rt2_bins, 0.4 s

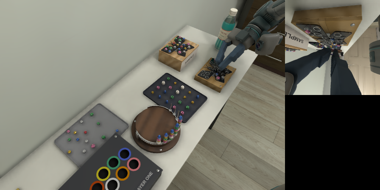R 350 -464 69, 42 75 -51, -81 56 15, 6. Base. Camera 410 145 565, 25 -58 -78, -92 -39 0

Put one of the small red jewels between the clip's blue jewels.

0 128 128 115 128 128 128 233 128 128 128
